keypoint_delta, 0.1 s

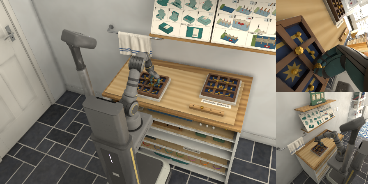R -19 1260 1419, -29 95 -12, 88 21 -43, 15, tips 13 25 105, 18 52 105, 4 52 105. Base. Camera 1341, -7 68 73, 99 11 0

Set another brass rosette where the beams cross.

R489498496531510500506501512t501506499i500497499m500498499 B500500500
